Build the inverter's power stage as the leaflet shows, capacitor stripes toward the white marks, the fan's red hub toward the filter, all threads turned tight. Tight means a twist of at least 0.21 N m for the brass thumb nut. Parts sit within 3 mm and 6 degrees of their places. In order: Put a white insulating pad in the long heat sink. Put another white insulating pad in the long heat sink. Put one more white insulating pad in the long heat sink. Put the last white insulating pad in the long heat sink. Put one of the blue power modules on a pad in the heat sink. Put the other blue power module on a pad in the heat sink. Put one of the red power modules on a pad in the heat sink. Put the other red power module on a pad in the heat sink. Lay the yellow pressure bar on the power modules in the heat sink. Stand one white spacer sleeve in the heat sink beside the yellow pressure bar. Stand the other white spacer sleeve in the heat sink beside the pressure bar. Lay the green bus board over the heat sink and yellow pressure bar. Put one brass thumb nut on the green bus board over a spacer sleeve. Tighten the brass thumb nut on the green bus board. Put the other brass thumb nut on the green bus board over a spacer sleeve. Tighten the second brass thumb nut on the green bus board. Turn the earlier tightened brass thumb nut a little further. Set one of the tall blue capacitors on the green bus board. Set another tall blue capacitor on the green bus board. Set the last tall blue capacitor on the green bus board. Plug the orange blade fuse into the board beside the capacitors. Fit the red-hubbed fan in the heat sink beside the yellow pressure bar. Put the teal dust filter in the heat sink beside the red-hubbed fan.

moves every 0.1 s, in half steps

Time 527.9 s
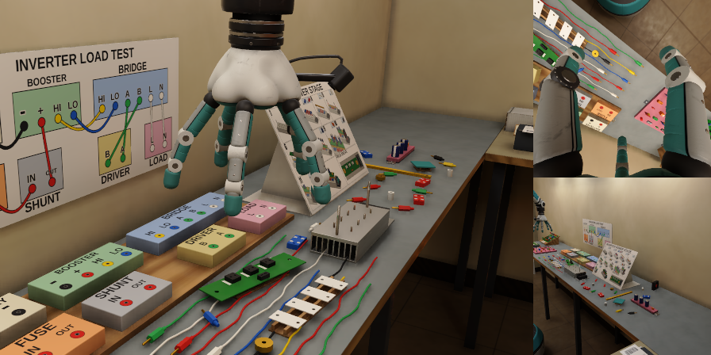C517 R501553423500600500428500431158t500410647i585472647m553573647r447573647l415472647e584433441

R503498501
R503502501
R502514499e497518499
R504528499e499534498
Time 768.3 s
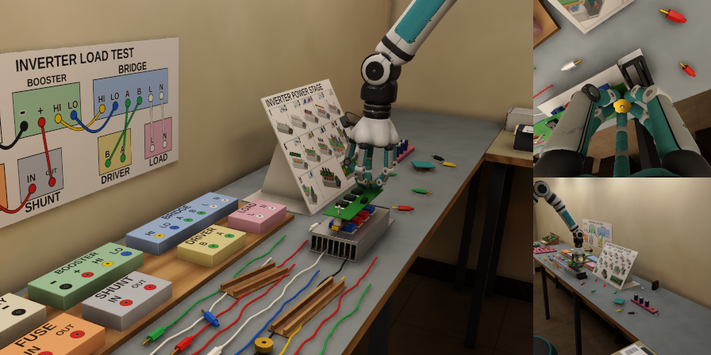C517 R566602583500600500595500467023t500481646i518494645m511516645r488515645l482494646e621460551

R503498501502494499500t500505497i496502498m497494497r503494497l505502497
R503498501500484500500t500501499i499500499m499498499r501499499l501501499
R503498501500464500500t500499500i501500500m501500500r500501500l499500500
R503498501500444500500m501500500r500501500
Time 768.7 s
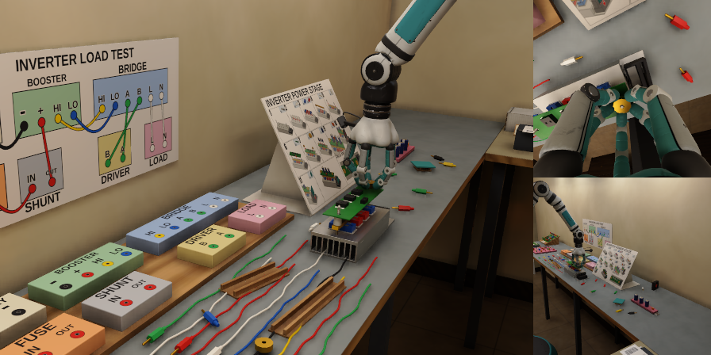C517 R566602583500600500597500476024t500480646i519494645m511517646r487516646l482493646e621460551

R502498499500422500500t500499500i501500500m501500500r500501500
R502500499500404500500i501499500m501501500l499500500
R503500501500396500500t500498500i502499500m501502500r499502500l498500500
R503498501500396500500i502499500m501501500
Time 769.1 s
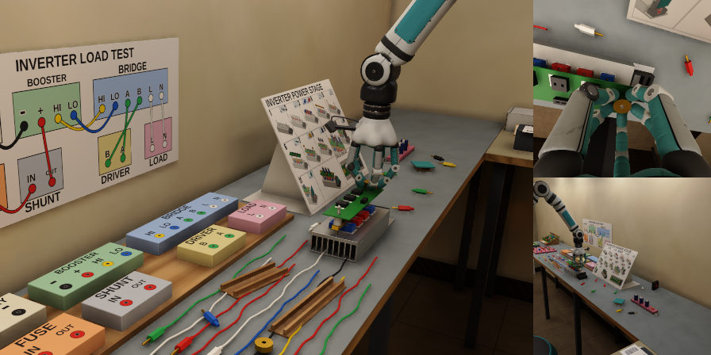C517 R566603583500600500589500546028t500478646i520494646m512518646r487518646l480493646e621460551

R503498501500396500500i501499500
R502498499500394500500t500499500i501499500m501500500l498500500
R503498501498394501500t500499500i501499500m501501500r499501500l498500500
R503498501498396501500t500498500
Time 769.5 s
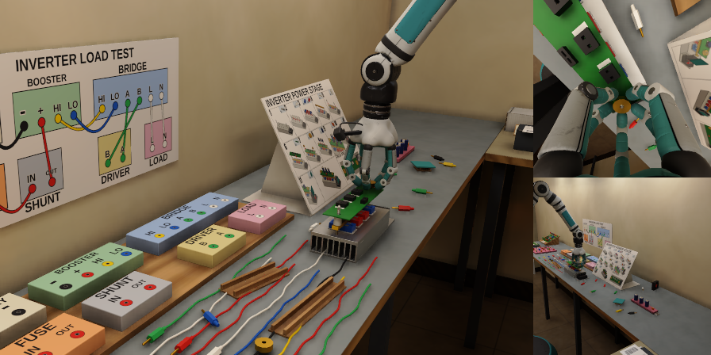C517 R566602583500600500530500595030t500477646i522493646m513519646r486519646l478492646e621460551

R503498501500396500500t500498501i502500501m501501501r499501501
R502498499500396500500i501500501m501501501l499500500
R502498499500396500500
R503500501500396500500
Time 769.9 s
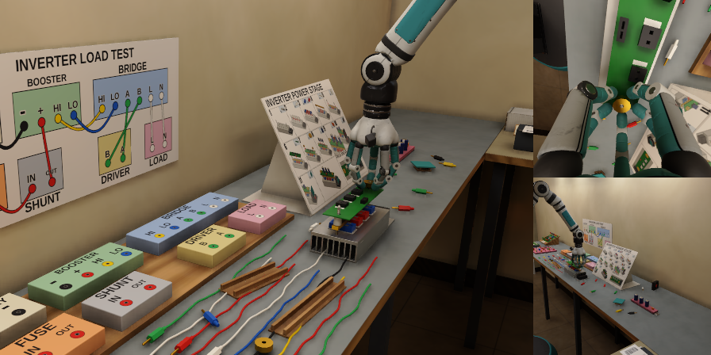C517 R566602583500600500455500589034t500475647i523493647m514520647r485520647l477492646e621460551

R503500501500394500500
R502498499500394500500
R502498499500396500500
R502498499500396500500
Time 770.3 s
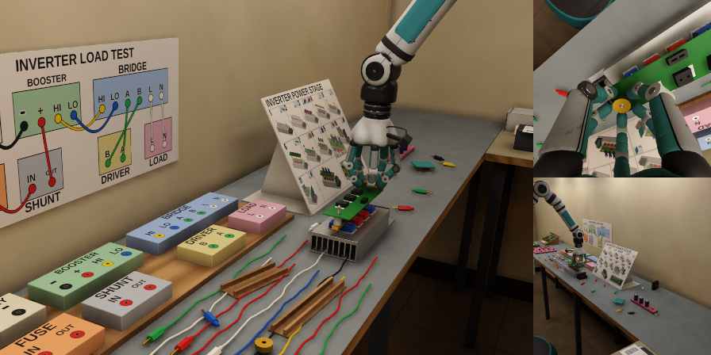C517 R566602583500600500405500531034t500475647i523493647m514520647r485520647l476492646e621460551

R503498501500396500500
R503498501500396500500
R503498501500396500500
R502498499500396500500
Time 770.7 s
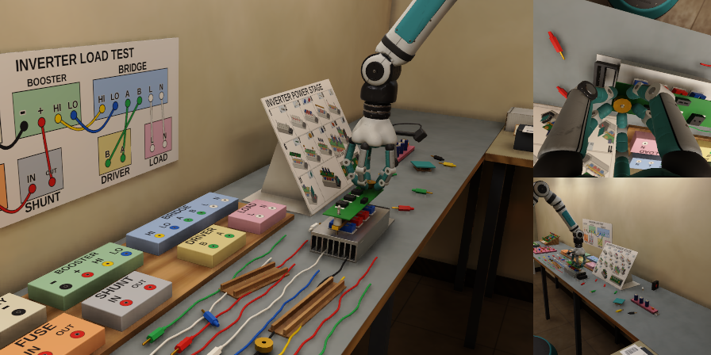C517 R566602583500600500407500464034t500475647i523493647m514520647r485520647l476492646e621460551

R502498499500394500500
R502498499500394500500
R503498501500396500500
R503498501500396500500
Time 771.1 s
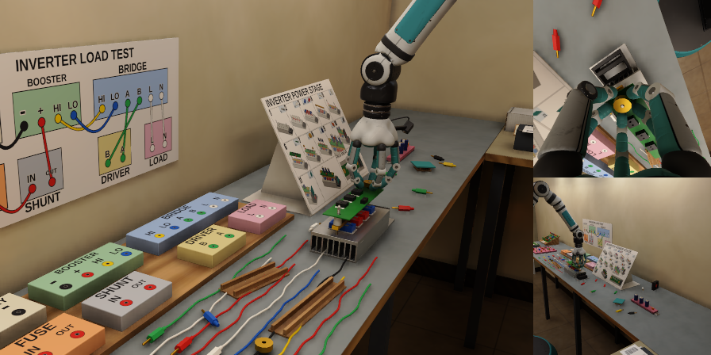C517 R566602583500600500468500405034t500475647i523493647m514520647r485520647l476492646e621460551

R503498501500396500500
R502498499500396500500
R502500499500396500500
R503500501500394500500
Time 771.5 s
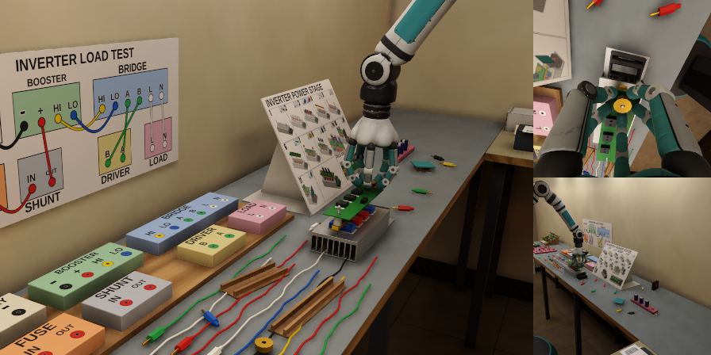C517 R566602583500600500544500410034t500475647i523493647m514520647r485520647l476492646e621460551

R503498501500414500500
R503498501500456500500
hold
hold
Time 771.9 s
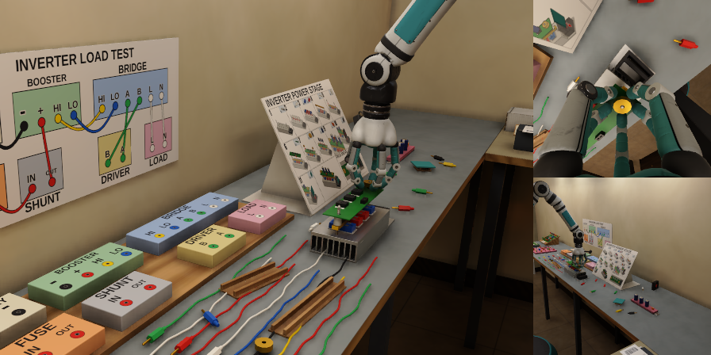C517 R566603583501600500576500434034t500475647i523493647m514520647r485520647l476492646e621460551

hold
R502496499499512503500t500503500i497501500m498497500r502497500l502501500
R502496499499524503500t500505500i495501500m497496500r504496500l504501500
R504496500500538500500t500505500i495501500m497495500r504496500l504501500
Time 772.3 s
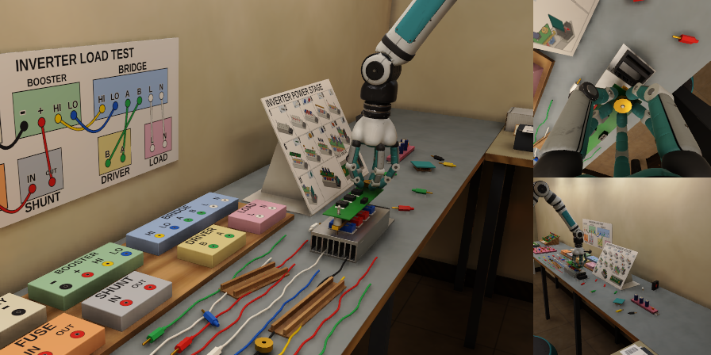C517 R566602583500600500569500428029t500477647i521493647m513518647r487518647l478493646e621460551

R504498500500552500500t500505500i496501500r503497500l504501500
R502498499500574500500t500502499i497501498m498497498r502497498l502501499
R502498499500594500500t500505497i493503496m495494496r504493496l506502497
R502498499500602500500t500508495i489504494m492490493r506489493l510503494
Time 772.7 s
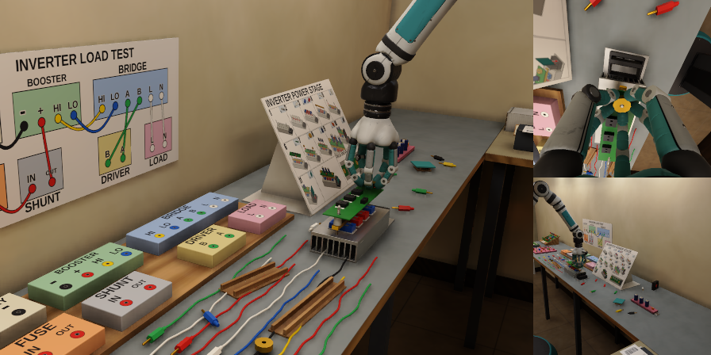C517 R566602583500600500523500403024t500480647i518494646m512516647r489516647l481494646e621460551

R502498499500604500500m493491494
R501498502500606500500
R501496502500606500500i491504495
R503496501501606502500
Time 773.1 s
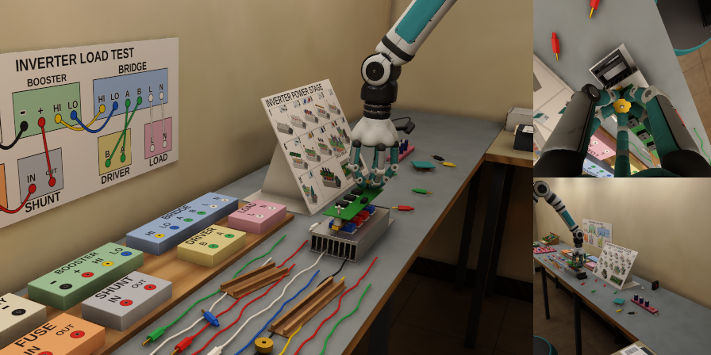C517 R566602583500600500448500415022t500480646i517494646m511515646r490516646l482494645e621460551

R503496501501606502500r504490494
R503496501498604501500
R501496502498604501500
R503496501500606500500
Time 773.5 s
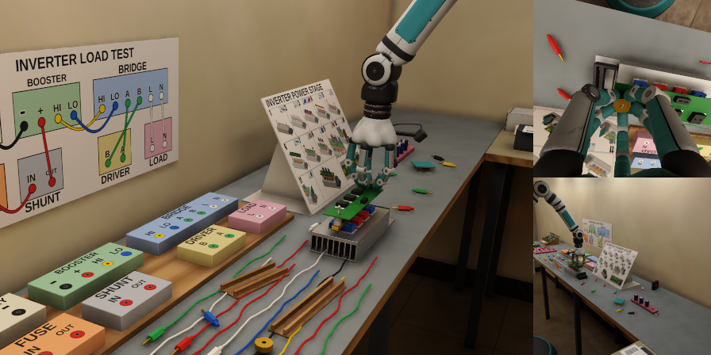C517 R566602583500600500403500476022t500480646i517494646m511515646r490516646l482494645e621460551

R503496501500606500500
R503496501500604500500
R503496501500604500500
R503496501500606500500
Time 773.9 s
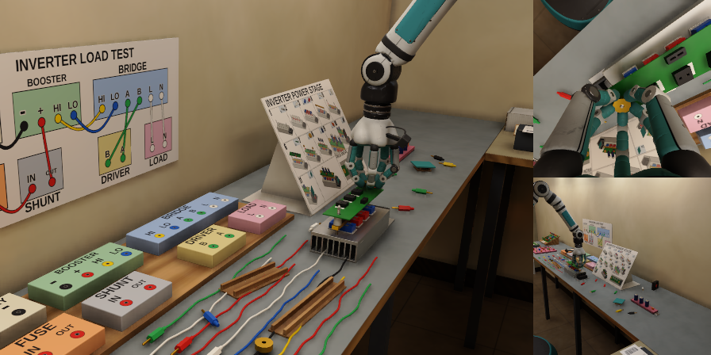C517 R566602583500600500410500543022t500480646i517494646m511515646r490516646l482494645e621460551

R503496501500606500500
R503496501500606500500
R503496501501606502500t500508496r503489495l508502496
R503496501501604502500
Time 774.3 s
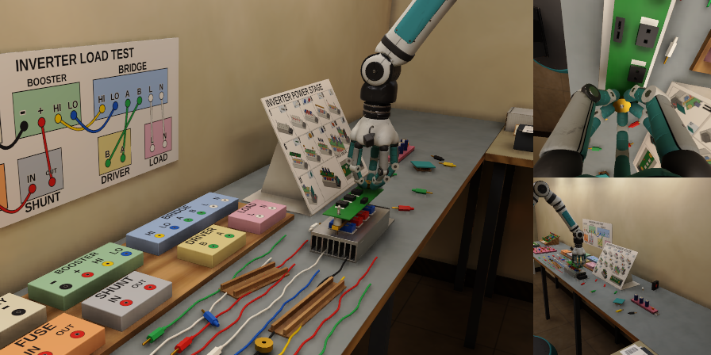C517 R566603583500600500468500595022t500480646i517494646m511515646r489516646l482494645e621460551

R502496499500604500500
R502496499498606501500
R503496501500606500500
R503496501500606500500
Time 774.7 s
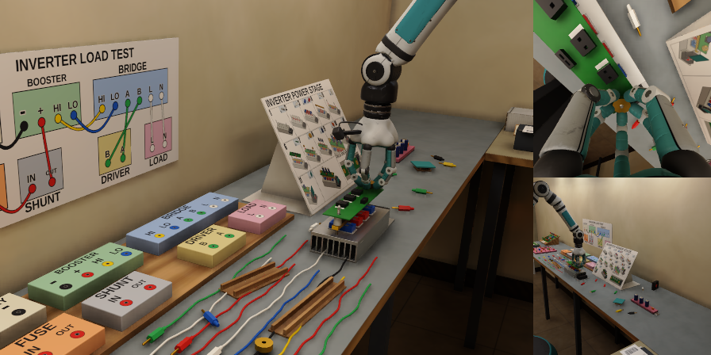C517 R566603583500600500553500585022t500480646i517494646m510516646r488515646l482493645e621460551

R502496499500604500500
R502496499500604500500m496491495r505490494l508504496
R502496499500606500500
R502496499501606502500
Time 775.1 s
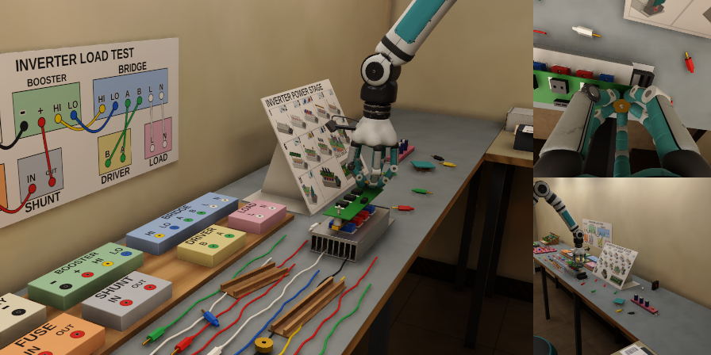C517 R566603583500600500595500533022t500480646i517494646m511516646r489515646l482494645e621460551

R502496499501606502500
R502496499500586500500
R502496499500544500500
R502496499500512500500
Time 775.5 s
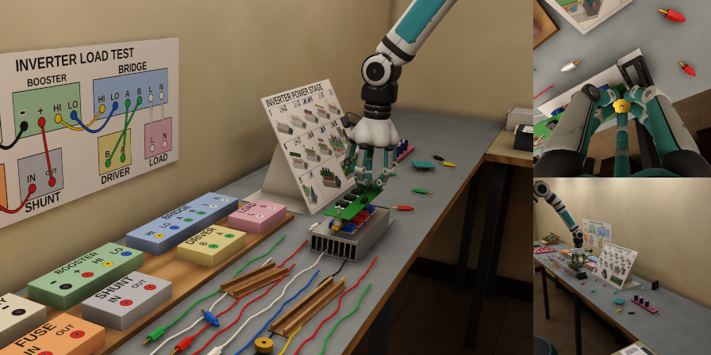C517 R566603583500600500594500465022t500480646i517494646m511515646r489516646l482494645e621460551

hold
Rt500507497i493503496m496493496r503491496l506502497
R502496499500496500500t500504498i496502498m498496498r501495498l503501499
R502496499500490500500t500501500i499500500m500499500r500499500l501500500
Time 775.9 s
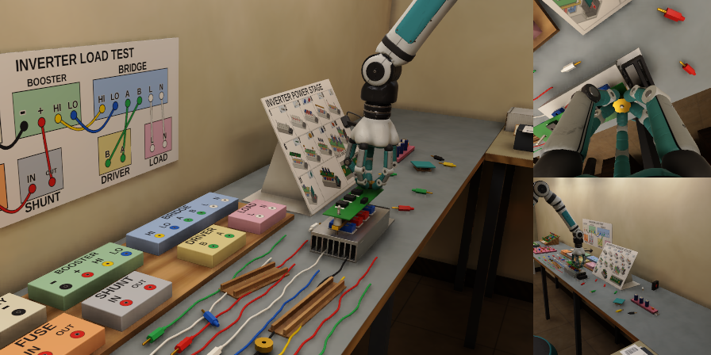C517 R566603583500600500594500465023t500480646i518494646m511515646r489516646l482494645e621460551

R502496499500476500500t500499500i501500500m501500500r500501500l499500500
R502498499500456500500
R503498501500434500500t500499499m500500499r500501499l499500499
R503498501500414500500i500499499m500500499r499501499l499500499
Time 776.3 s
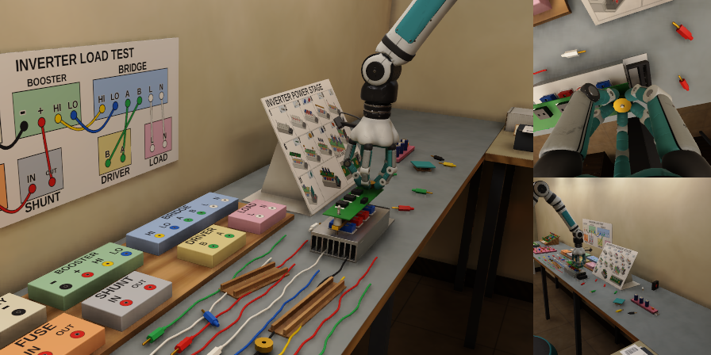C517 R566602583500600500600500497026t500479646i520494646m512517646r488517646l480493646e621460550

R503498501500400500500t500497500i502498500m501502500r498502500l497500500
R502498499500396500500t500498500i502498499
R502498499500394500500i502499500r499502500l499500500
R503500501500394500500t500499500i502500500m501501500l499500500
